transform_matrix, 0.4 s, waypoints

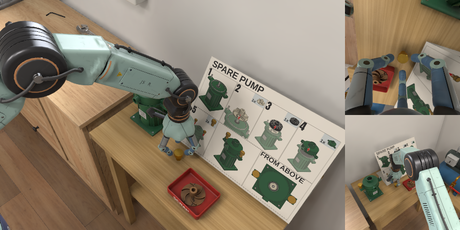R 576 -46 842, -1 0 -100, 100 -1 -1, 43, tips 0 -30 147, 26 15 147, -25 15 147. Camera 274 -511 1625, 34 56 -75, 84 -54 -2
matrix: 0.006 1.000 -0.009 0.576 1.000 -0.006 0.003 -0.046 0.003 -0.009 -1.000 0.842; gripper: 0.043; thumb: 0.000 -0.030 0.147; index: 0.026 0.015 0.147; middle: -0.025 0.015 0.147

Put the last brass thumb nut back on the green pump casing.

matrix: 0.024 1.000 -0.009 0.577 1.000 -0.024 0.003 -0.045 0.003 -0.009 -1.000 0.820; gripper: 0.028; thumb: 0.000 -0.023 0.146; index: 0.016 0.009 0.146; middle: -0.020 0.011 0.146
